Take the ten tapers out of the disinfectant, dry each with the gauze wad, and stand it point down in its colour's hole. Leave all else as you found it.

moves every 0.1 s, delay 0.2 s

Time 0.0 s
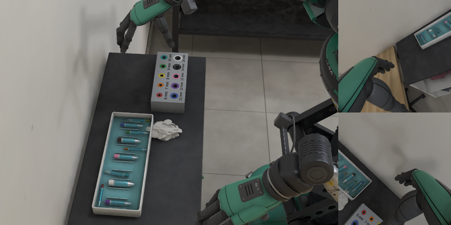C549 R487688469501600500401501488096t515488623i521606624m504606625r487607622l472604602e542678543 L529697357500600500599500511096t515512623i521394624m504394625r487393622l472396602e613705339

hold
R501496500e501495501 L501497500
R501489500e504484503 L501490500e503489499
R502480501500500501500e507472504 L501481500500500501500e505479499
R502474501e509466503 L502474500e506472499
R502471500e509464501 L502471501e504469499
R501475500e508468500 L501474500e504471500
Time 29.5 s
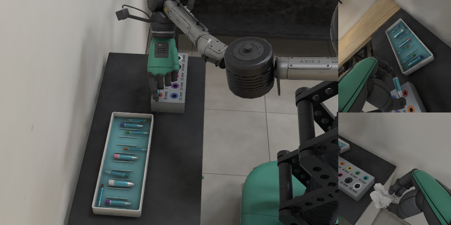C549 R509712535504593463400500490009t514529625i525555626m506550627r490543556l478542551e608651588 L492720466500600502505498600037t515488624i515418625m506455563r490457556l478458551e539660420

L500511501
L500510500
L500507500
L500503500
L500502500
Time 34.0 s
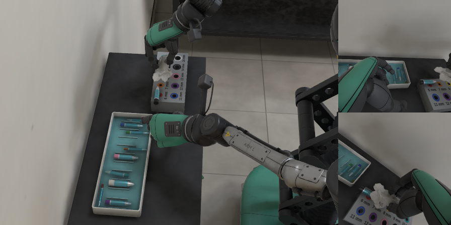C549 R494711477500600500400500507009t514529625i525555626m506550627r490543556l478542551e560652551 L497719437494571570600500509046t515495625i515412625m506456574r490460566l479461560e573652344

R495500478500501500500
R495504472
R495508473
R497509481
R499508489
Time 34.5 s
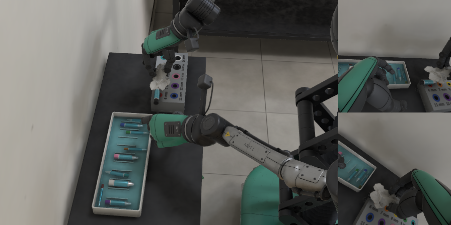C549 R493712468500600500400500507009t514529625i525555626m506550627r490543556l478542551e557652544 L497719437494571570600499509046t515495625i515412625m506456574r490460566l479461560e573653344

R500505496
R500502499
hold
hold
R500500500501500500500
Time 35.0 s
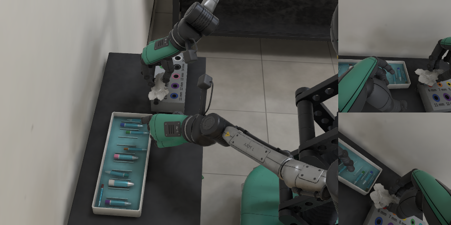C549 R492715464500600500400500508009t514529625i525555626m506550627r490543556l478542551e555654539 L497719437494571570600499509046t515495625i515412625m506456574r490460566l479461560e573653344

R500502501
R500503501
R501504501
R501503501
R500503501
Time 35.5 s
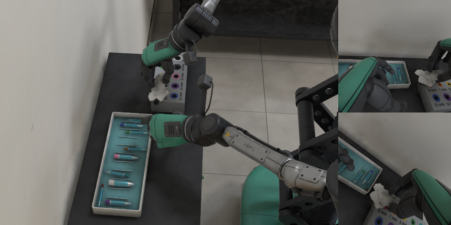C549 R492716465500600501400500508009t514529625i525555626m506550627r490543556l478542551e555654539 L497719437494571570600499509046t515495625i515412625m506456574r490460566l479461560e573653344

R500503501
R500503501
R501503501
R500503501
R500503500
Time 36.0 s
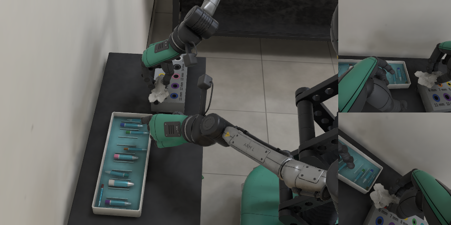C549 R492718465500600501400500508009t514529625i525555626m506550627r490543556l478542551e555655539 L497719437494571570600499509046t515495625i515412625m506456574r490460566l479461560e573653344

R500503500
R501504501
R501504501
R500503501
R500503501
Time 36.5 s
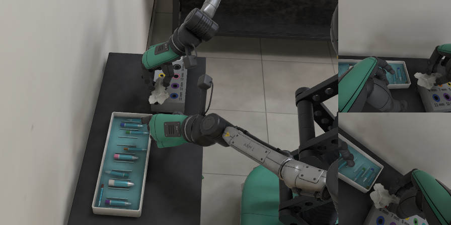C549 R492720465500600501400500508009t514529625i525555626m506550627r490543556l478542551e555656539 L497719437494571570600499509046t515495625i515412625m506456574r490460566l479461560e573653344

R500503501
R500503501
R500503501
R501503501
R501502500
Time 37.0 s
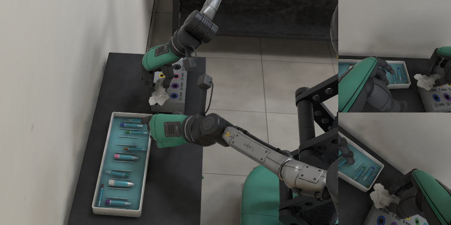C549 R492721466500600501400500508009t514529625i525555626m506550627r490543556l478542551e556657539 L497719437494571570600499509046t515495625i515412625m506456574r490460566l479461560e573653344

R500501500
hold
hold
hold
R501501499 Lt500496500i500506500
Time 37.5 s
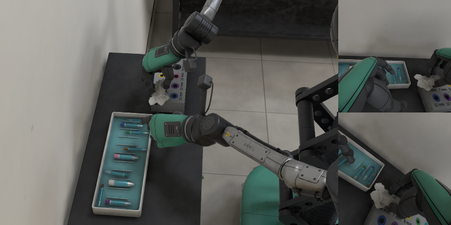C549 R492722466500600501400500508009t514529625i525555626m506550627r490543556l478542551e556657539 L497719437494571570600499509046t515495625i515412625m506456574r490460566l479461560e573653344

R501503498 Lt500490500i500512500
R504503498 Lt500489500i500513500
R506502498 Lt500490500i500512500
R508501499 Lt500491500i500505500
R509501499 Lt500492500i500505500
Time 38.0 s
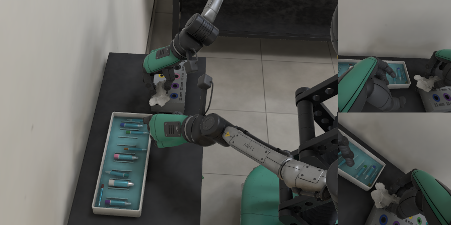C549 R493723465500600500400500508009t514529625i525555626m506550627r490543556l478542551e556657539 L497719437494571570600499509030t515485625i515424625m506457574r490460566l479461560e573653344

R509500499 Lt500500499i500504500
R509500499 Lt501496499i501510499m500500497r500500497l500499498
R508500500 Lt500501500i500501500m500500501r500500501l501500500
R508500499 Lt500495500i500502500m500500501r500499500
R508500499 Lt500500501i500497500r500500501l500500501
